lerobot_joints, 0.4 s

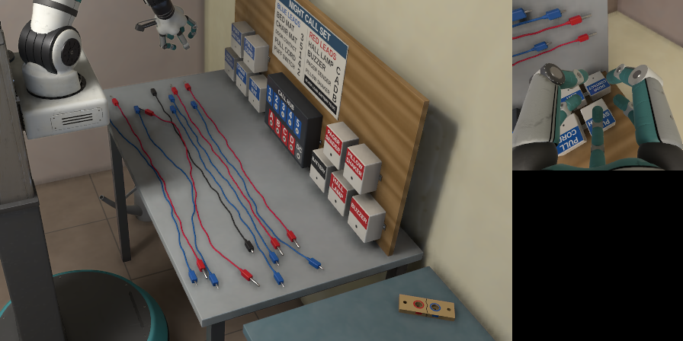R joints -41 27 119 -47 -1 63, 511 393 231, 42 38 -82, 79 30 54, 51, tips 0 -35 147, 32 -11 146, 19 27 146, -19 27 146, -32 -11 146. Torso joints 791. Base. Camera -97 -1507 1201, 35 72 -60, 92 -40 5
{"j1.pos": -40.6, "j2.pos": 27.3, "j3.pos": 118.9, "j4.pos": -46.6, "j5.pos": -1.3, "j6.pos": 63.0, "grip.pos": 32, "thumb_x.pos": 0.0, "thumb_y.pos": -34.8, "thumb_z.pos": 146.9, "index_x.pos": 31.9, "index_y.pos": -10.5, "index_z.pos": 146.3, "middle_x.pos": 19.3, "middle_y.pos": 26.6, "middle_z.pos": 146.2, "ring_x.pos": -19.3, "ring_y.pos": 26.6, "ring_z.pos": 146.2, "little_x.pos": -31.9, "little_y.pos": -10.5, "little_z.pos": 146.3, "t1.pos": 791.0, "forward.pos": 0.0, "left.pos": 0.0, "turn_left.pos": 0.0}

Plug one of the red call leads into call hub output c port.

{"j1.pos": -36.2, "j2.pos": 33.8, "j3.pos": 114.8, "j4.pos": -70.5, "j5.pos": -12.4, "j6.pos": 98.3, "grip.pos": 32, "thumb_x.pos": 0.0, "thumb_y.pos": -32.8, "thumb_z.pos": 145.9, "index_x.pos": 30.9, "index_y.pos": -10.5, "index_z.pos": 146.2, "middle_x.pos": 19.3, "middle_y.pos": 26.6, "middle_z.pos": 147.2, "ring_x.pos": -19.3, "ring_y.pos": 26.6, "ring_z.pos": 147.2, "little_x.pos": -30.9, "little_y.pos": -10.5, "little_z.pos": 146.2, "t1.pos": 790.9, "forward.pos": -0.1, "left.pos": -0.1, "turn_left.pos": 0.0}
